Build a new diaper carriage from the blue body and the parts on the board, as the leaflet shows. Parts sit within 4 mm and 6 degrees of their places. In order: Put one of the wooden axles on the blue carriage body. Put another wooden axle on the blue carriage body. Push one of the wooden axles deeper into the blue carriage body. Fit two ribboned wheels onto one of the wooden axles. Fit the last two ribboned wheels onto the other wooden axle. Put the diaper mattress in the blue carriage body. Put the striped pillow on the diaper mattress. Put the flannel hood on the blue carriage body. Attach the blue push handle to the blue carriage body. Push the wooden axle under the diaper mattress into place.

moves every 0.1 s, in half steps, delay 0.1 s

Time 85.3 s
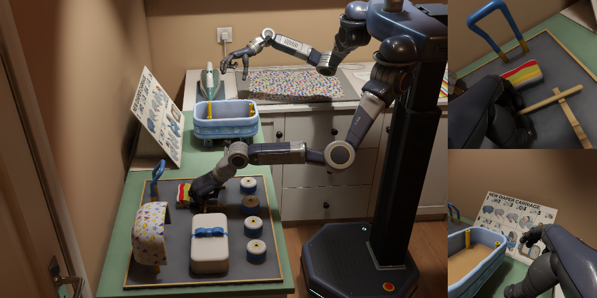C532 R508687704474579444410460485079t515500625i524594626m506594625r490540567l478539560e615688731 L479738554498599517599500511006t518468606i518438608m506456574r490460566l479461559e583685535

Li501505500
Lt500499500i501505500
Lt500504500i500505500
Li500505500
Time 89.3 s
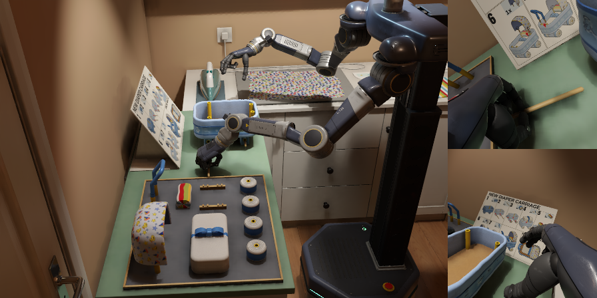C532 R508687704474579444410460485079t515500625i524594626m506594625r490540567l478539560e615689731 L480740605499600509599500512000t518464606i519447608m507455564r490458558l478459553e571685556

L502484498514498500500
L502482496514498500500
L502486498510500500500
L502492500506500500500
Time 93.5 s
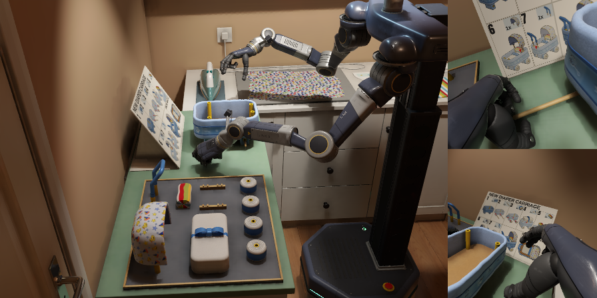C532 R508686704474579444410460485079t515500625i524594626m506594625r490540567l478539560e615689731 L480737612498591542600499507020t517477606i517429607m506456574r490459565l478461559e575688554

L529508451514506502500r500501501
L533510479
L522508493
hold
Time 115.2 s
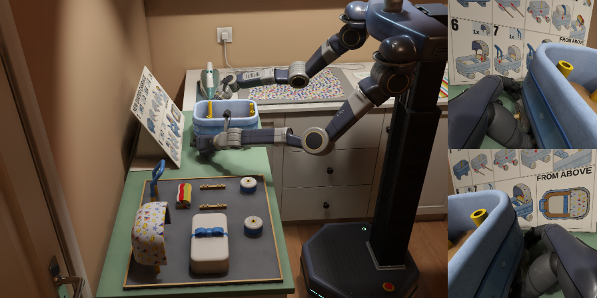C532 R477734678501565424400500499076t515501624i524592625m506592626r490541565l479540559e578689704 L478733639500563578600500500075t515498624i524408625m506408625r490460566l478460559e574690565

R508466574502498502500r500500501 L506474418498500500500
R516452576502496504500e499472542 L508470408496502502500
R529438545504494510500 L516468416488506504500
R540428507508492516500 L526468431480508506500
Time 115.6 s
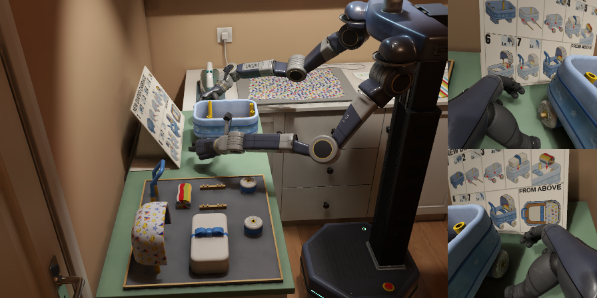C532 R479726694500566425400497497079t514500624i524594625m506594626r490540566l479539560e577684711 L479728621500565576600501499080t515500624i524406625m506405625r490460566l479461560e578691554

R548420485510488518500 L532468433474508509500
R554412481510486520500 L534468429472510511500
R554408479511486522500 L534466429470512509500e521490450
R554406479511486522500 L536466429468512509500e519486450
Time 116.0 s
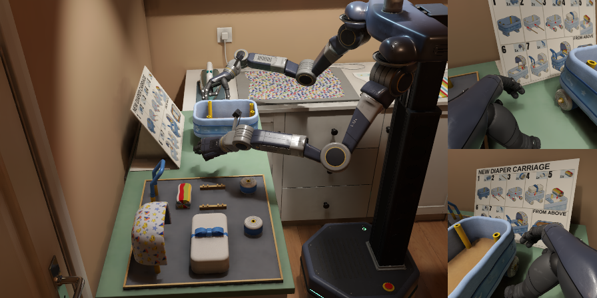C532 R490708692496571430402483488079t514500624i524594625m506594626r490540566l479539560e589692714 L486722605499579561599507492080t515500624i524406625m506405625r490460566l479461560e584692543

R557408475511484522500 L536466427468512511500e523488455
R557414467511484524500 L536468429470512511500e525488459
R553426457515484524500 L536470429470512509500
R547444447519484524500 L536472427468512509500
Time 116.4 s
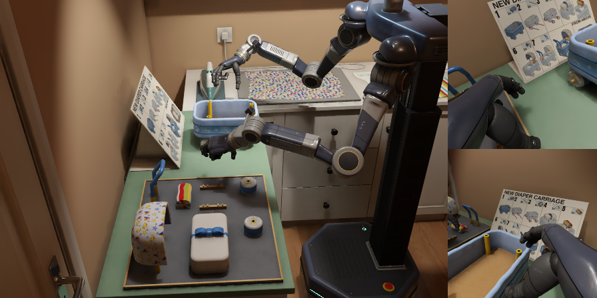C532 R501689686490577437409467475079t514500624i524594625m506594626r490540566l479539560e596695715 L493715588496591540597512481080t515500624i524406625m506405625r490460566l479461560e590690533

R541464437521484525500 L536478429468512511500
R536480429521484523500e510510490 L534482429468512511500
R532490425523484523500e508510490 L532486431468512509500
R532496425525486523500 L532490431468512509500
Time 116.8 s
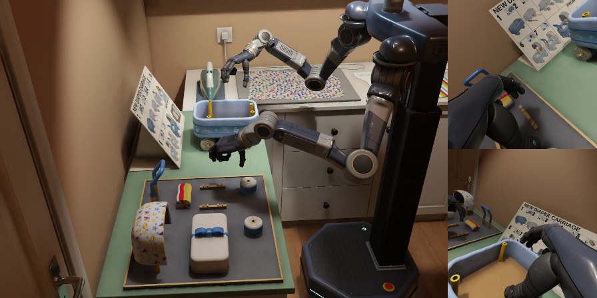C532 R509682672482584449420457458079t514500624i524594625m506594626r490540566l479539560e599698713 L500711571491598517594514470080t515500624i524406625m506405625r490460566l479461560e597688525

R532498423523486523500 L532496431470510509500e537490471
R532498423524486521500 L532500431470510511500
R530498421526486521500 L530504431468512511500
R530500421525486523500 L530508431468512509500
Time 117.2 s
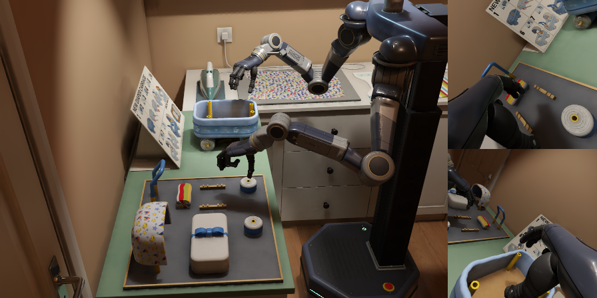C532 R516682656472589464432455442079t514500624i524594625m506594626r490540566l479539560e601700709 L507710555483598494590513459080t515500624i524406625m506405625r490460566l479461560e606686519

R528504421525484523500 L530512431470510509500
R524510417524484521500 L528514433470510511500e550500487
R522516410524486519500 L528514433468510511500
R518524404526486519500e468492481 L528514431468510511500
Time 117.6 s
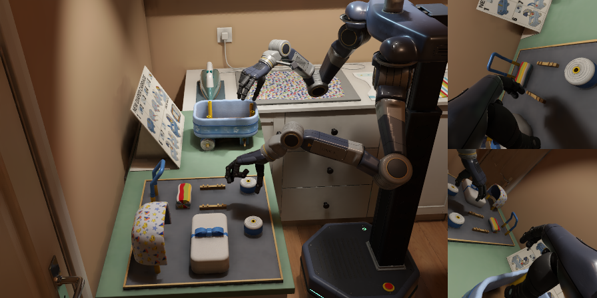C532 R521684637461589477447458426079t514500624i524594625m506594626r490540566l479539560e598701706 L512713539474593473585509449080t515500624i524406625m506405625r490460566l479461560e617687516

R512530400526484519500e460488479 L528514433470512511500
R508536400526484517500 L528516433470512509500
R504540402524486515500 L525514443474508507500
R498546404522488513500 L519510458480506508500
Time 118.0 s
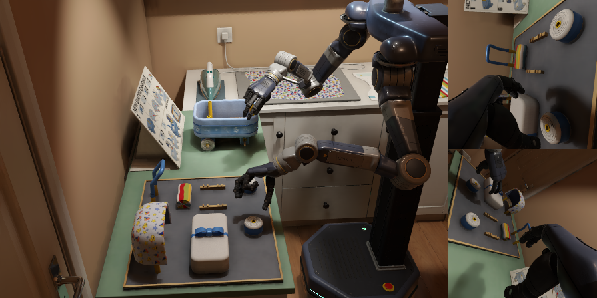C532 R523691616451587490462468413079t514500624i524594625m506594626r490540566l479539560e589699700 L518716523464581455580502440080t515500624i524406625m506405625r490460566l479461560e630687515

R494550406522488511500 L513504476488504504500
R494550408522488511500 L506500490
R494550408522488511500
R492550408520488510500e455468437
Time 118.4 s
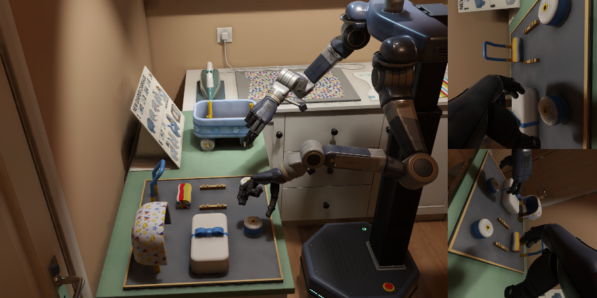C532 R521702594445583500472481406079t514500624i524594625m506594626r490540566l479539560e579695689 L520717517461577450579500438080t515500624i524406625m506405625r490460566l479461560e635687516

R492550410520488508500
R492550412520488508500
R494542422516490508500
R495532444512492506500
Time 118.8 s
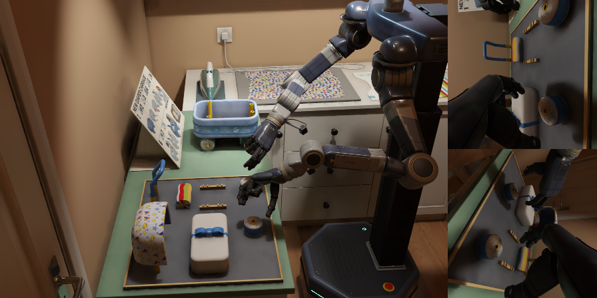C532 R519712576439579507481494402079t514500624i524594625m506594626r490540566l479539560e570688673 L520717517461577450579500438080t515500624i524406625m506405625r490460566l479461560e635686516

R497518468506496504500
R498506490502498502500 L502498504
hold
hold
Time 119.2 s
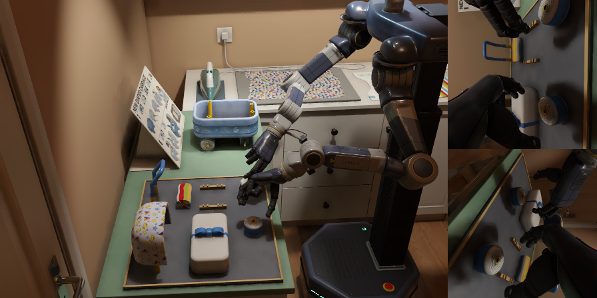C532 R518717568436576510485500401079t514500624i524594625m506594626r490540566l479539560e568685664 L520717518461577450579500438080t515500624i524406625m506405625r490460566l479461560e635687516

hold
hold
hold
R502500506 L502498502
R502502506 L502498504
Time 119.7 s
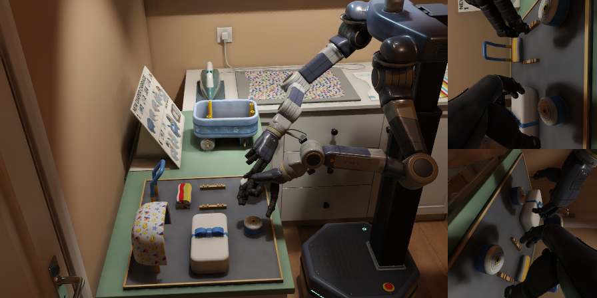C532 R518717568436576509485500401079t514500624i524594625m506594626r490540566l479539560e568685665 L520717518461577450579500438080t515500624i524406625m506405625r490460566l479461560e635687516

hold
hold
hold
R498520502 L498520498500500502500
R496542502 L496542496
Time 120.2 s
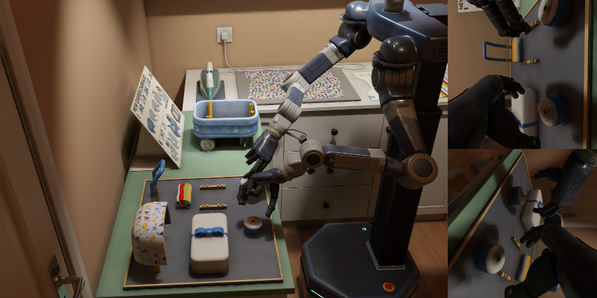C532 R518717568436576509485500401079t514500624i524594625m506594626r490540566l479539560e569685665 L520717518461577450579500438080t515500624i524406625m506405625r490460566l479461560e635687516

R498554502 L496552494
R498552502 L498552496
R500544502 L500542500
R502530502 L502530502
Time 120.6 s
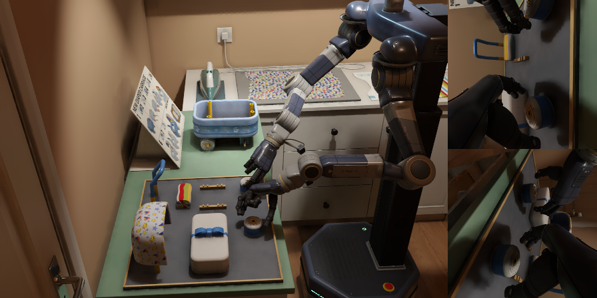C532 R517728568436576510485500401079t514500624i524594625m506594626r490540566l479539560e571688665 L518728516460577450579500438080t515500624i524406625m506405625r490460566l479461560e635690519

R502514502 L502514502
R502502502500500498500 L502502502
hold
Rt501505500i500496500m500496500 Lt500495500i500505500m500504500
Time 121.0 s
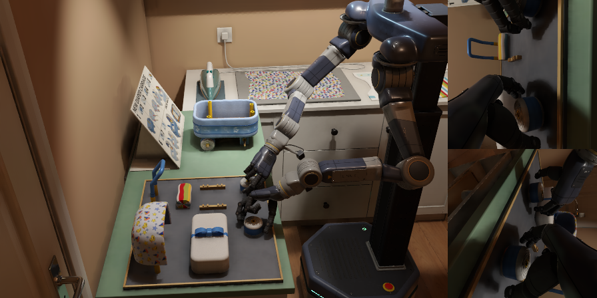C532 R517732568437577510485500401079t514500624i524594625m506594626r490540566l479539560e572689664 L518733516460577450579500438080t515500624i524406625m506405625r490460566l479461560e635691520

Ri500495500 Lt500494500m500505500
Rt500505500i500495500m500495500 L502498502i500505500m500505500
Rt500505500i500495500m500495500 Lt500495500i500505500m500505500
Rt500505500i500495500m500495500 Lt500495500i500506500m500505500
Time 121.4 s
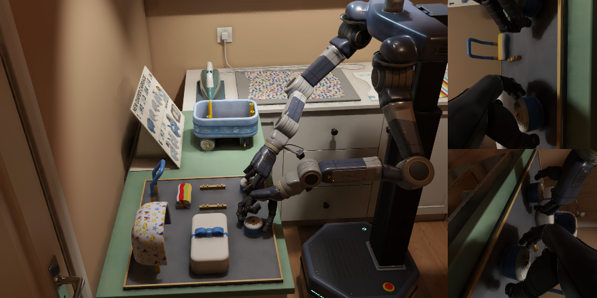C532 R517732568437577510485500401071t515504624i524589625m506590626r490540566l479539560e572689664 L518733516460577450579500438070t515495624i524410625m506410625r490460566l479461560e635691520

Rt500505500i500495500m500495500 Lt500495500i500505500m500505500
Rt500505500i500495500m500495500 Lt500495500i500505500m500505500
Rt500505500i500495500m500495500 Lt500495500i500505500m501505500
Rt500504500i500495500m500495500 Lt500496500i500505500m501505500
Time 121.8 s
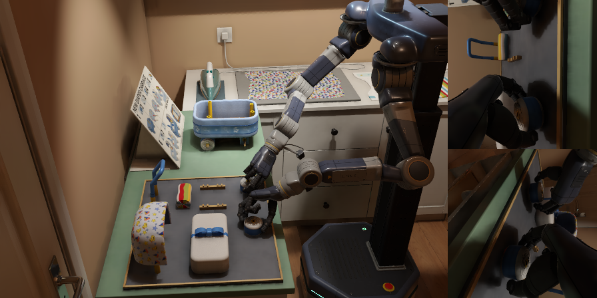C532 R517732568437577510485500401059t515510624i524583625m506584626r490540566l479539560e572689664 L518733516460577450579500438059t515490624i524417625m506416625r490460566l479461560e635691520

Rt500499500i500499500m500495500 Lt500501500i500501500m500505500
Rt500499500m500495500 Lt500499500m499500500
Rt500501500i500499500m500499500 Lt500491500i500504500m500503500r500500499l500500499
Rt501511500i500495500m500497499r500500499l500500499 Lt501481498i499508499m500506498r500500497l500500497
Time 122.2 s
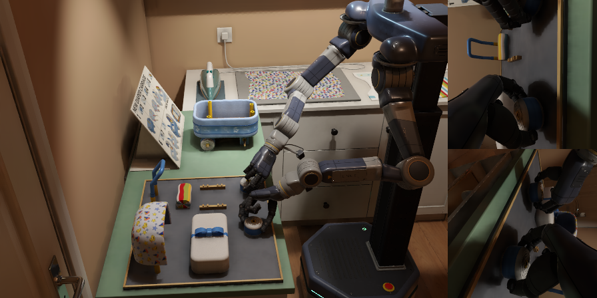C532 R517732568437577510485500401055t515510624i524581625m506579626r490540566l479539560e572689664 L518733516460577450579500438055t515490624i524419625m506420625r490460566l479461560e635691520

Rt501520498i499491499m500494498r500500497l501500497 Lt501477497i499511499m500510498l501500497
Rt501524496i499489498m500490497 Lr500500497
Rr500500497l501501497 Lt501477496i499513499m500511498r500500497l501499497
Rt502523496i499488498m500489497r500500497l501501497
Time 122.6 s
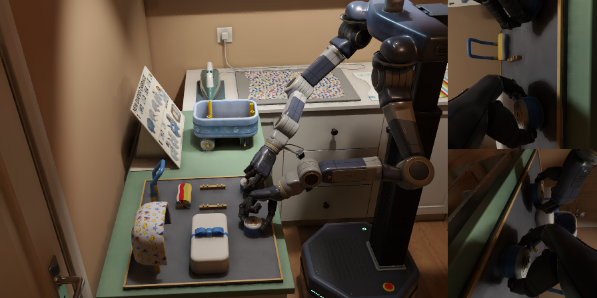C532 R517732568437577510485500401051t515513625i524580625m506579625r490540564l479539558e572689664 L518733516460577450579500438052t515486624i524420625m506420625r490460563l479461557e635691520

Lr500500497
Rr500500497l500500498 Li499512498r500500497l500500498
R502494502i499488499r500500497l500500498 L502492502
R502466502e486488504 L502466502t502478496r500499497l500500498
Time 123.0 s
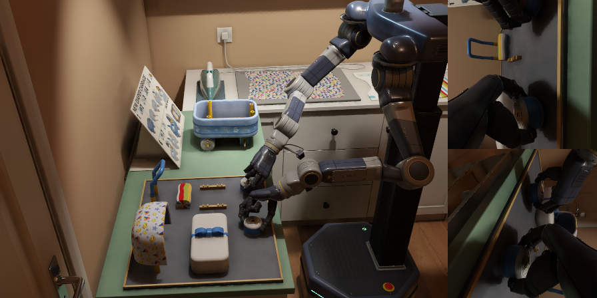C532 R517732568437577510485500401051t515513624i524580625m506578625r490540561l479540554e572689664 L518733516460577450579500438051t515486624i524420626m506420625r490460560l479460554e635691520

R502436508498500500500r500501497l500501498e480482510 L502438506
R503420530492506498500e487492530 L501432526510496496500
R505416554486510494500 L499438550520490492500r499499499l500499499
R506426578482514492500 L496458566526486491500
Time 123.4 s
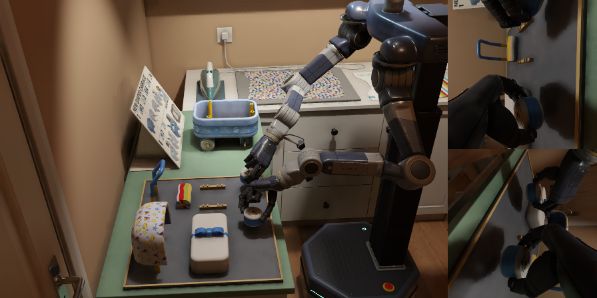C532 R517721571437577509483498401051t515513624i524580625m506578625r490541557l479541552e570687668 L518722519462579452579502439051t515486624i524421625m506420625r491459557l479460552e634689518

R504436592480518490500r499501499l500501499 L496478572530486491500e464506505
R506440596478520489500 L498486574530486489500r500499499l500499499
R506442596478520489500 L500486572530484489500
R506442596478520489500 L500488572532484489500
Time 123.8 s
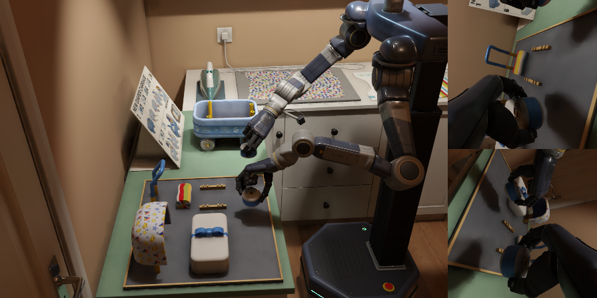C532 R518706589444583503471484406051t515513624i524580625m506578625r490542556l478542551e574692683 L518716534473590467586507449051t515486624i524421625m506420625r490458557l478459551e626690519

R506444598478520487500 L498488572532486491500
R506446600478520487500e535514547 L498488574530486491500
R504450602476522487500e535512543 L498490574530484489500
R504456602476522483500 L498494576532484489500
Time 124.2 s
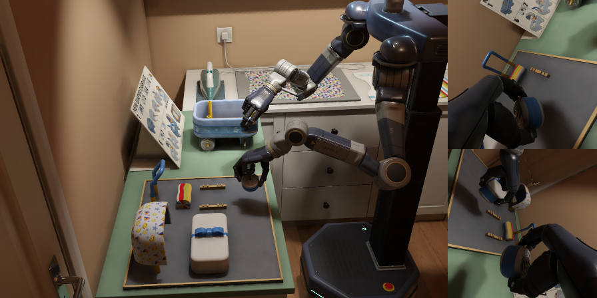C532 R519695607450587497458473413051t515513624i524580625m506578625r490542556l478542551e583697694 L518715549482597485591511460051t515486624i524421625m506420625r490458556l478458551e619693523

R502464600476522481500 L498498578532486489500e471510521
R500474598474522481500 L498504580530486491500e475512523
R498482594474522481500 L498508582530486491500e477518529
R498490590476520481500 L498512586532486489500e481522536
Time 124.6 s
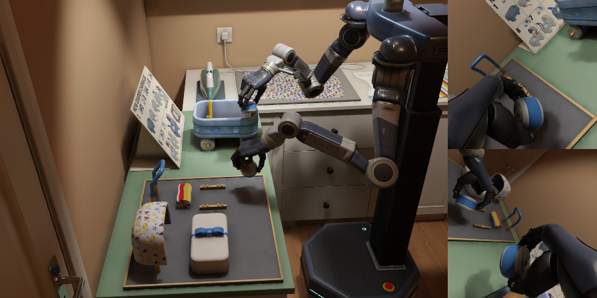C532 R519686632461591487439463430051t515513624i524580625m506578625r490542556l478542551e592700701 L517714569492599510596511476051t515486624i524421625m506420625r490458556l478458551e612696527

R496496588476520479500 L498516588532484489500e485520540
R496498588476520479500 L500520588532484491500e491522542
R496498586478520479500 L500524590530486491500e493522542
R498498586478520479500 L500526592530486491500e493520544
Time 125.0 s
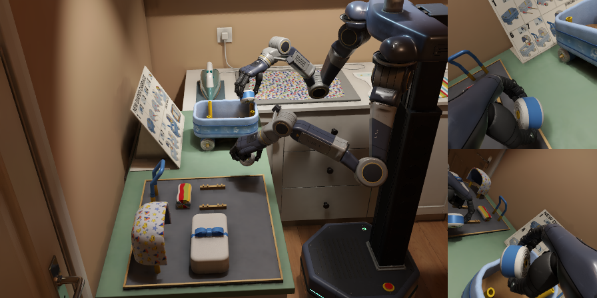C532 R519685651472593475423462448051t515513624i524580625m506578625r490542556l478542551e600703704 L516718589497594534599507489051t515486624i524421625m506420625r490458556l478458551e609701536

R498498586476520479500 L500526592530486491500e495518542
R496500586476520479500 L500530588522490495500
R496500584476520479500 L502534580512494496500
R496504584478520479500 L503530562
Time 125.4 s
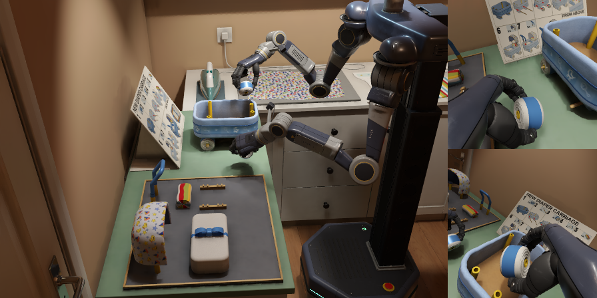C532 R518684667480591463413467465051t515513624i524580625m506578625r490542556l478542551e603703707 L516723608499586551600501499051t515486624i524421625m506420625r490458556l478458551e608705545

R496512584478520479500 L503522544
R496532582481520478500 L501510522
R496556576485520476500
R497578562491518478500 L502498498
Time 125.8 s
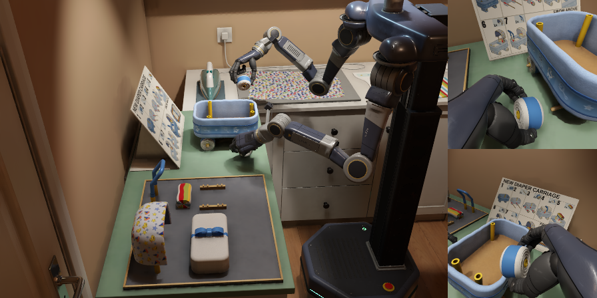C532 R517688688489585449403479486051t515513624i524580625m506578625r490542556l478542551e604702709 L516729621500584554600500501051t515486624i524421625m506420625r490458556l478458551e606706549

R497592550496514480500
R495598536500510482500e516508492
R495598524500508484500e516508490
R498592506500506490500e516512480
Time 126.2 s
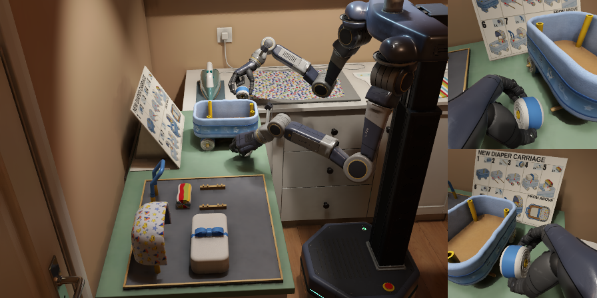C532 R516705699496583445400493497051t515513624i524580625m506578625r490542556l478542551e608703708 L516729621499584554600500501051t515486624i524421625m506420625r490458556l478458551e606706549

R500584486500504496500 Lt503477496r500499500
R502566480
R502546480
R502524488
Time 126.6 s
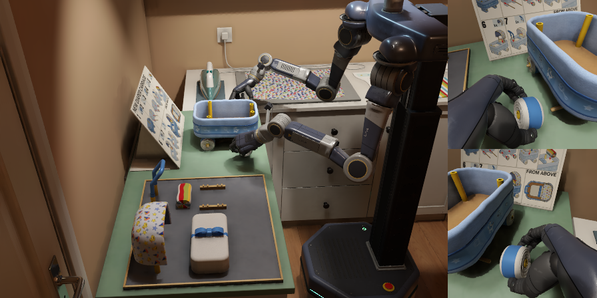C532 R515725699500583444400500501051t515513624i524580625m506578625r490542556l478542551e611706703 L516729621499584554600500501051t516486624i524420625m506420625r490457556l478458551e606706549

hold
hold
R502498500
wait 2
R502496498
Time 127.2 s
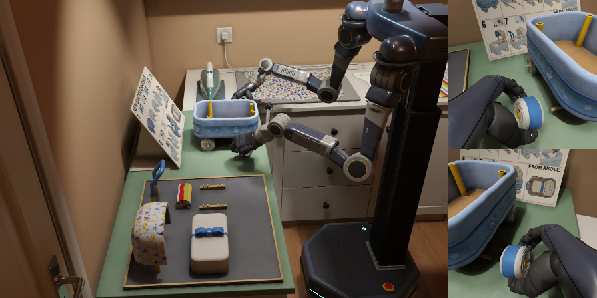C532 R515730697500583445400500501051t515513624i524580625m506578625r490542556l478542551e612707701 L516729621500584554600500501051t516487624i524420625m506420625r490457556l478458551e606706549

R502496496 L502500496
hold
hold
L502498500
hold
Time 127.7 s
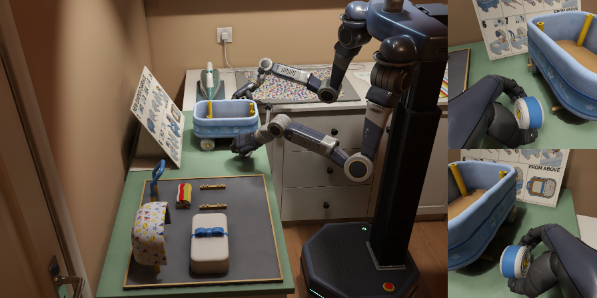C532 R515730697500584445400500501051t515513624i524580625m506578625r490542556l478542551e612707701 L516729621499584554600500501051t516487624i524420625m506420625r490457556l478458551e606706549

R502502494 L502502506502500500500t501477496
R502508482 L502508516
R501510474498498500500 L501512524502500500500
R501512474 L501512526502502500500
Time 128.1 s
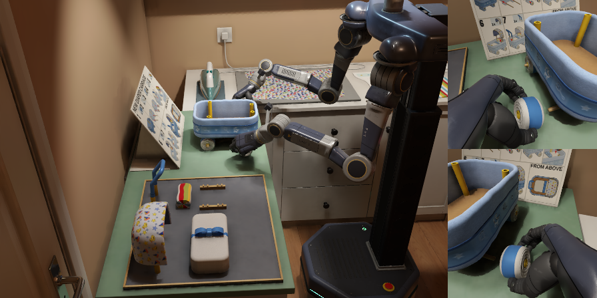C532 R516731695500583445400500501051t515513624i524580625m506578625r490542556l478542551e613708700 L516731623500584555600500501051t516487624i524420625m506420625r490457556l478458551e605706550

R503510476 L501510524
R503504478 L502504518502500500500
R502500484 L504500512
R502498486 L504500512
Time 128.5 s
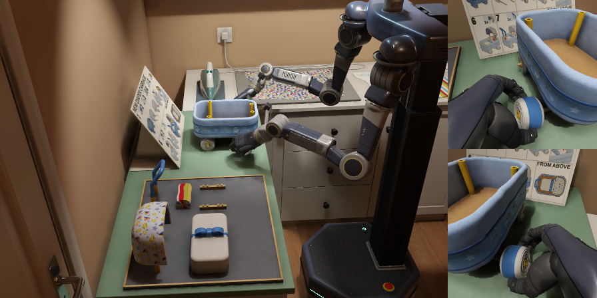C532 R515733690500583444400500500051t515513624i524580625m506578625r490542556l478542551e613708698 L516733628500583556600500500051t516487624i524420625m506420625r490457556l478458551e604705552

R502498486 L502500510
R500498488 L502500508e490496496
R500500494492500500500 L502502504508500500500
R502504500480500502500 L502504500520500500500
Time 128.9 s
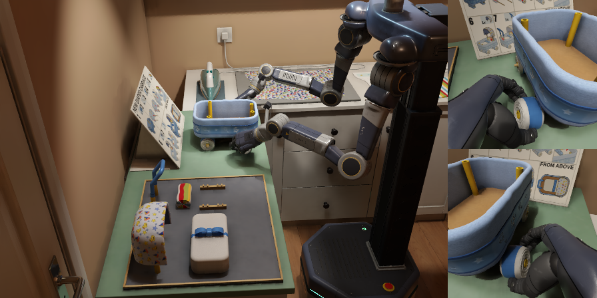C532 R515733687500583444400500500051t515513624i524580625m506578625r490542556l478542551e614709696 L516732630500583556600500500051t516487624i524421625m506420625r490457556l478458551e602705552

R502504504470500501500m500490498r500501500 L502506496528500501500
R502506502468500499500 L502508496532500501500
R502504498472500499500 L502506500528500501500
R502502490480500502500 L502504510520500500500
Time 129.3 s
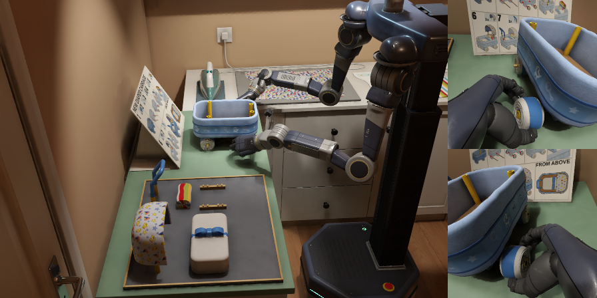C532 R515734687500571429400500500051t515513624i524580625m506578625r490542556l478542551e613709697 L516733630500571570600500500051t516487624i524421625m506421625r490457556l478458551e608707551

R501500476488500502500 L501500524512500500500
R501498458 L503498538506500500500
R503498456 L503498540
R503498468 L503498528
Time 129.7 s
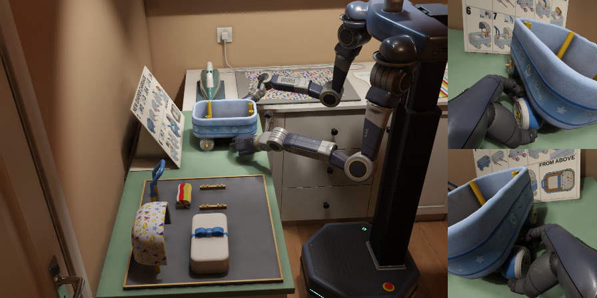C532 R515734681500563422400500500051t515513624i524580625m506578625r490543556l478542551e613709695 L516734637500563578600500500051t516487624i524421625m506420625r490457556l478458551e608707553

R502498482 L502498514
L502498506t500477496
hold
R502498498500500500500
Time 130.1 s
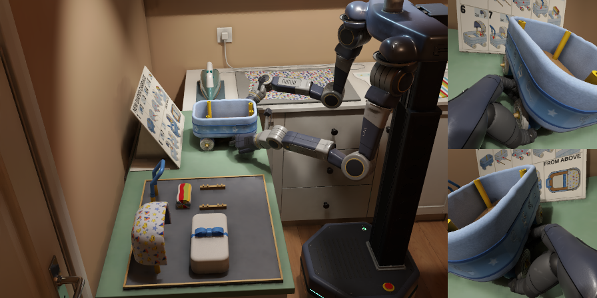C532 R515734678500563422400500500051t514513624i524580625m506579625r490543556l478542551e615710694 L516734640500563578600500500051t515487624i524421625m506420625r490457556l478458551e606707554

hold
hold
Rt504523496
Lt503477496
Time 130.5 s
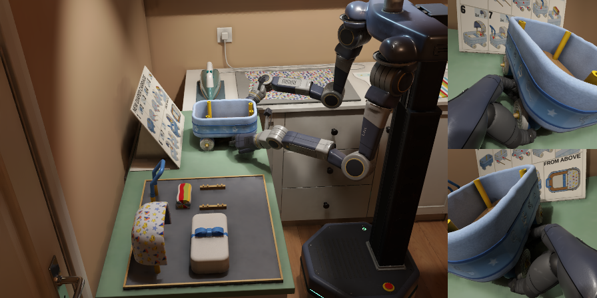C532 R515734678500563422400500500051t514513624i524580625m506579625r490543556l478542551e615710694 L516734640500563578600500500051t514486624i524421625m506420625r490457556l478458551e606707554

hold
hold
hold
hold
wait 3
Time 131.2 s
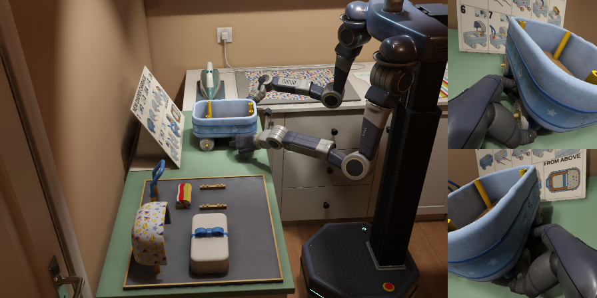C532 R515734678500563422400500500051t515513624i524580625m506578625r490543556l478542551e615710694 L516734640500563578600500500051t514486624i524421625m506420625r490457556l478458551e606707554

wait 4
Lt504477496
hold
hold
hold
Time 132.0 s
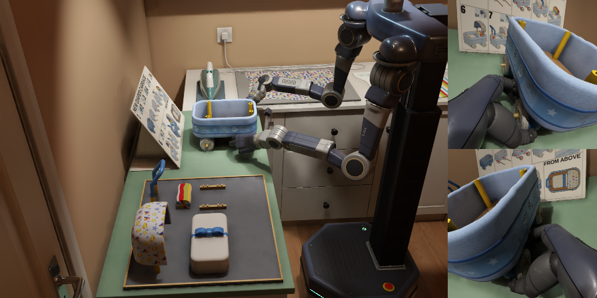C532 R515734678500563422400500500051t515513624i524580625m506578625r490543556l478542551e615710694 L516734640500563578600500500051t515487624i524421625m506420625r490457556l478458551e606707554

hold
Rt503514498i499492499m500494499 Lt502486498i499507499m500507498
Rt500502500i500499500m500499500 Lt500498500i500501500m500501500
Rt500499500i500501500m500501500 Lt500501500i500499500m500499500
Rt500498500i500503500m500503500 Lt500502500i500497500m500497500
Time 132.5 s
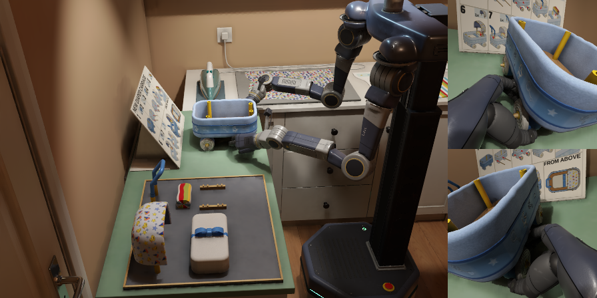C532 R515734678500563422400500500053t514512624i524580625m506579625r490543556l478542551e615710694 L516734640500563578600500500053t515488624i524420625m506420625r490457556l478458551e606707554

Rt501497500i500504500m500504500 Lt500503500i500496500m500496500
Rt501495500i500506500m500507500r500499501l500499501 Lt501506500i500494500m500494500r500501501l500501501
R502498498t500492500i500510500m500509500r500499504 Lt500508500i501490500m500492500r500501502
Rt500494500i500510500l501498505 Li501490500r500502506l500501504
